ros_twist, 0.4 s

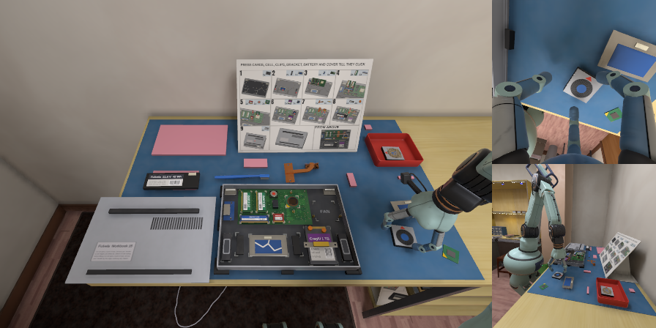R 304 -203 47, 2 7 -100, -14 -99 -7, 77, tips 0 -46 147, 40 23 147, -40 23 147. Base. Head 0 52. Camera 49 210 648, 62 0 -79, 0 -100 0

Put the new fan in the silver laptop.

twist: {linear: {x: -0.003, y: 0.001, z: -0.004}, angular: {x: -0.01, y: 0.01, z: -0.04}}
gripper: {position: 0.077}
thumb: {thumb_x: 0.000, thumb_y: 0.000, thumb_z: 0.000}
index: {index_x: 0.000, index_y: 0.000, index_z: 0.000}
middle: {middle_x: 0.000, middle_y: 0.000, middle_z: 0.000}
cmd_vel: {linear: {x: 0.000, y: 0.000}, angular: {z: 0.000}}
head: {pan: 0.00, tilt: 0.00}
